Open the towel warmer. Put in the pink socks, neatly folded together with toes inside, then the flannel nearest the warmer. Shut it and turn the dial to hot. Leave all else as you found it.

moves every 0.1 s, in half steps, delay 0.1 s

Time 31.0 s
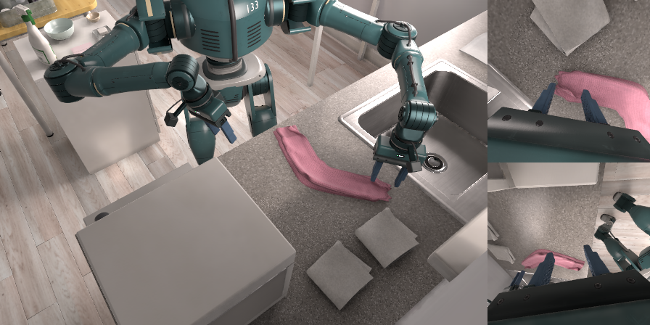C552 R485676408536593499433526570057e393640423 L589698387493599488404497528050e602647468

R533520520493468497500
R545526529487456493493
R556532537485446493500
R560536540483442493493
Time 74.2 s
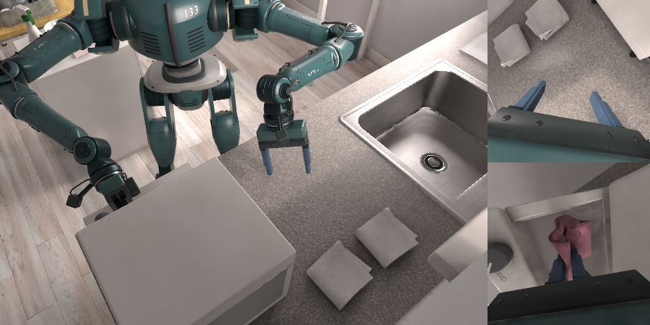C552 R442675335551540424478592533011e355641423 L526683385520591463405527515085e564643461

R488532518
R485530524502500500500
R481532527504500503500
R483530525506500503500
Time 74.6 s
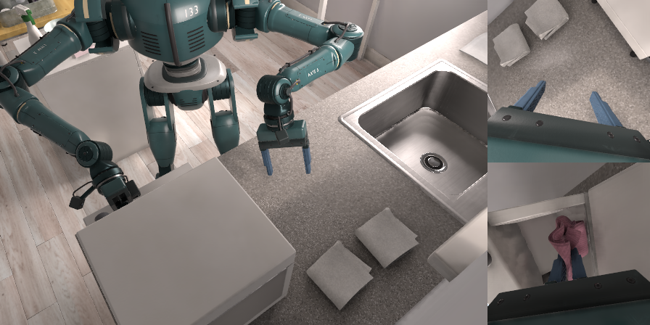C552 R439682339550542424477591535011e353645424 L526683385520591463405527515085e564643461

R488530518506500503500
R497528507506500503500
R508520487504500503500
R522512468
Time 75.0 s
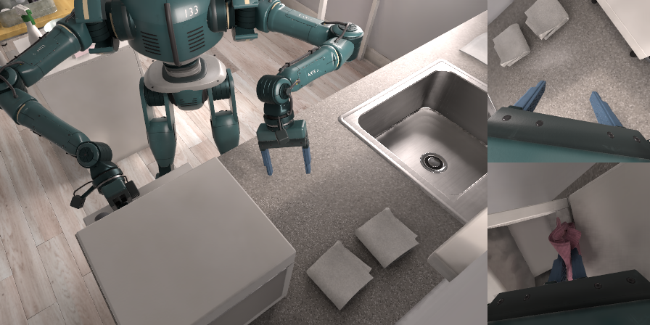C552 R437688342549546426475589539011e350647425 L526683385520591463405527515085e564643461

R531508455
R534506447500500500500
R534504447
R534502447e566484476
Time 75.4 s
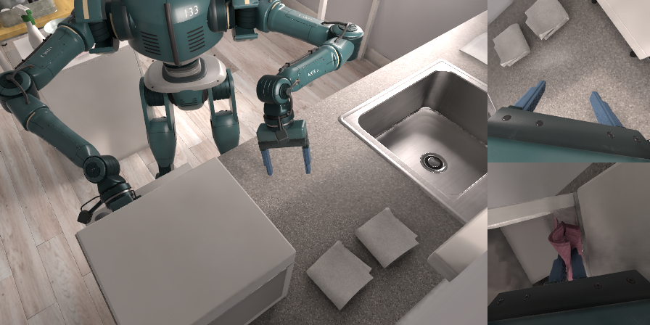C552 R444689332549547426474588539011e360647421 L526683385520591463405527515085e564643461

R534502449498500500500
R534502451496500497500
R531504455496500497500
R526506458496500497531
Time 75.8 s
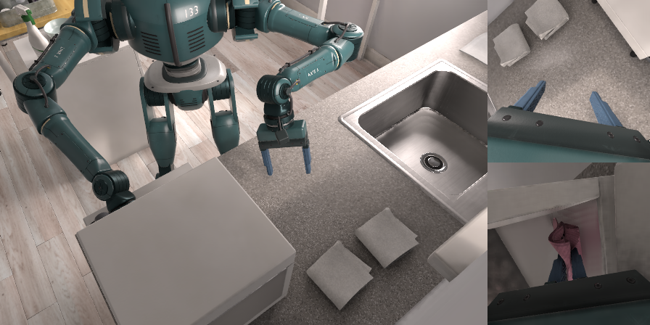C552 R450690323550545426475589538011e374644417 L526683385520591463405527515085e564643461

R521500465494500497500
R515498476
R506496489496500497500e510514500 Le500498500
R503492496
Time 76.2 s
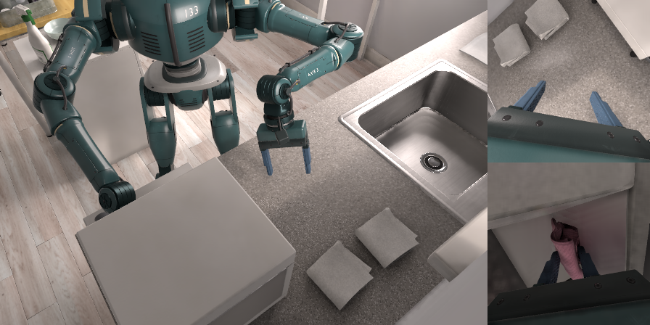C552 R455689316551542425477591535040e385644416 L526683385520591463405527515085e564643461

R498496500496502499500
hold
R498498500
hold
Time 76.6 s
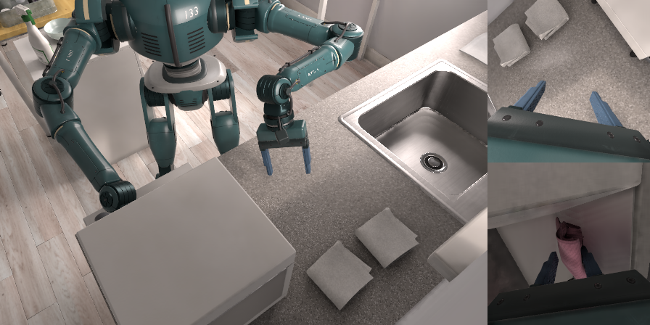C552 R455689316550540424478592533042e384647416 L526683385520591463405527515085e564643461

hold
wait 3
R497500506502500500500
R492500513504498501500
R483498525506498503500 L500500498
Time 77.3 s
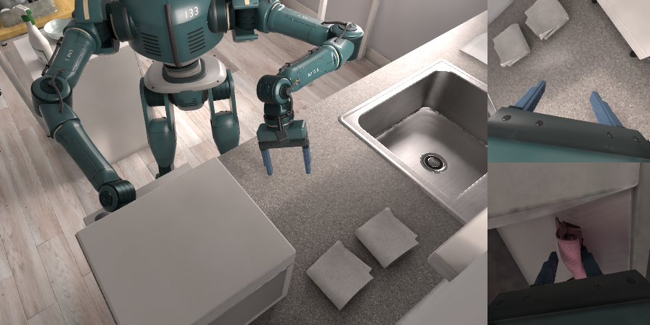C552 R454689316551541424477591534042e383647416 L526683385520591463405527515085e564643461

R475500536509500506500 L501502494498498500500
R469498543513500508500 L506506481493492503500
R469496547516500511500 L512510468489486504500
R466494553516500511500 L517512452483480505500
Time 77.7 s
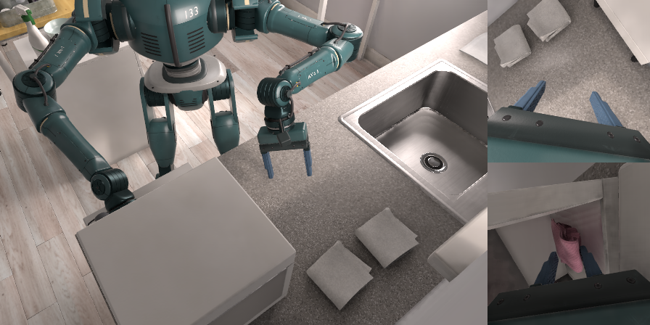C552 R449688324549549427473587541042e374643417 L527684382520590461404526511085e564643461

R463492556516500511500 L519514443479476504500
R456488559515500509500 L520518435477474506500
R450482560511498506500 L525518431474472507500
R440480558507498505500e431466534 L525518433474474507500
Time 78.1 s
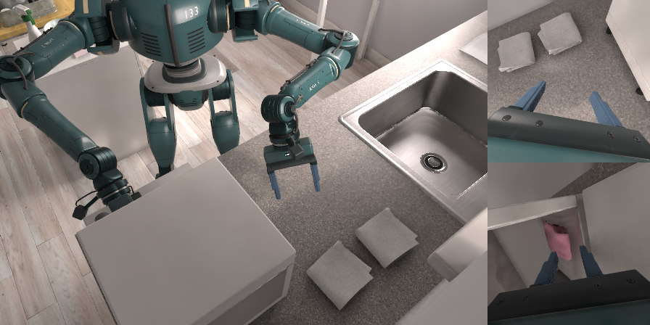C552 R441686336545559433468581549042e364635420 L531688370525584452403523490085e562646458

R433480553 L524516435477474506500
R428480547 L522516437477474506500
R424484547502496500493 L522516437477474506500
R422488548500488498500 L524518435475474505500
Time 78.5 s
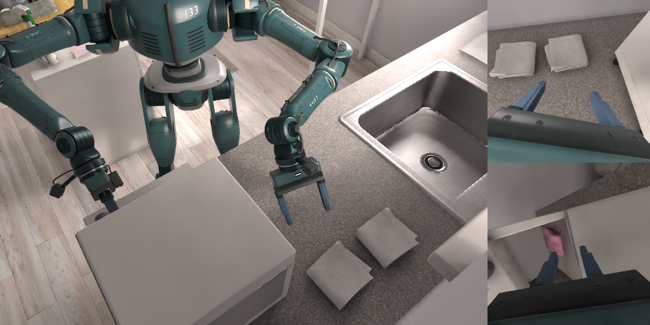C552 R427682347545561435466579551042e349630428 L536691356531577444406515468085e557650453

R423496551498480498500 L524516435475472505500
R428504549497472495493 L521516441477474506500
R432510546497468495500e433544565 L517512450481480505500e466510475
R433512544497466495493e441556562 L515508466487486504500
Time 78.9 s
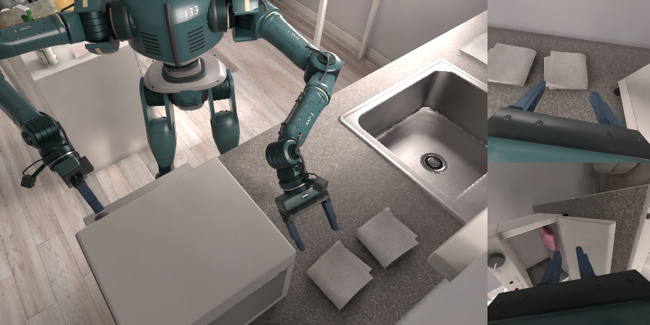C552 R411681357555559442460581544028e332632441 L541695344539568439414504449085e550655447

R430514548497464495500 L508502479491492502500
R430512548495464495493 L502502490496496501500
R432510546495466495500
R448508537497472495495
